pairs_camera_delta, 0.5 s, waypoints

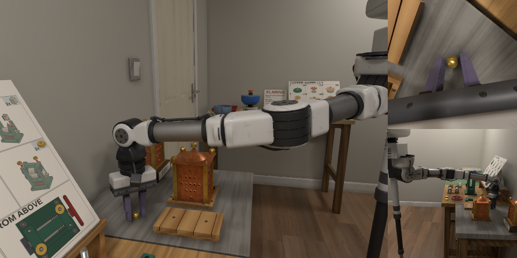R -156 226 682, 1 97 23, -85 13 -50, 27. Base. Camera 1188, -2 -97 -23

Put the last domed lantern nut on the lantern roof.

position x=+0 y=-13 z=-3 rotation rx=-0.2 ry=-7.8 rz=-1.8 grip=-27 | base forward=+0 left=+0 turn_left=+0.0
